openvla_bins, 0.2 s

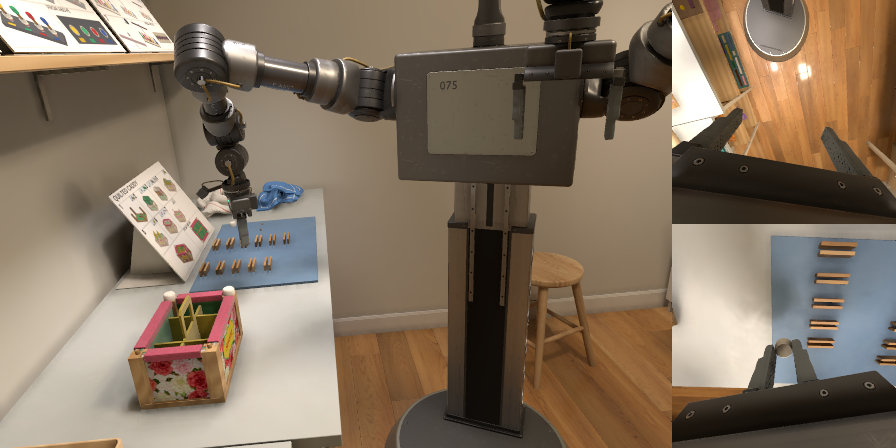R -238 37 1244, 8 94 35, -31 -31 90, 24. L 332 -137 703, 8 94 34, 91 8 -41, 110. Base. Camera 576, -8 -94 -34

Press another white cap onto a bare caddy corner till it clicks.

129 135 91 128 128 128 0 128 128 128 128 128 128 255 128 128 128
